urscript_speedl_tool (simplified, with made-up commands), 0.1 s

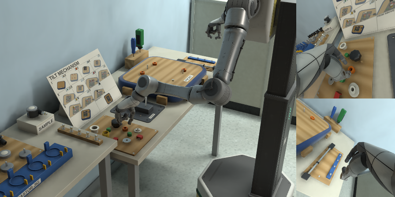R 416 945 2553, 0 100 0, -88 0 48, 7, tips 17 34 123, 18 68 124, 7 47 80, -11 43 71. L -117 1069 1732, 0 100 0, 98 0 20, 14, tips 15 -30 133, 16 -72 135, 7 -47 79, -11 -44 70. Base. Camera 1116, 0 48 88, 100 0 0

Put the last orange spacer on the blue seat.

right: speedl(in_tool([0.000, 0.000, 0.000, 0.00, 0.00, 0.00]), a=5)
right: rq_move(237)
right: set_thumb([0.000, 0.000, 0.000])
right: set_index([0.000, 0.000, 0.000])
right: set_middle([0.000, 0.000, 0.000])
right: set_ring([0.000, 0.000, 0.000])
left: speedl(in_tool([-0.003, -0.006, 0.076, 0.00, 0.00, 0.00]), a=5)
left: rq_move(211)
left: set_thumb([0.000, 0.000, 0.000])
left: set_index([0.000, 0.000, 0.000])
left: set_middle([0.000, 0.000, 0.000])
left: set_ring([0.000, 0.007, 0.012])
set_base([0.000, 0.000, 0.00])
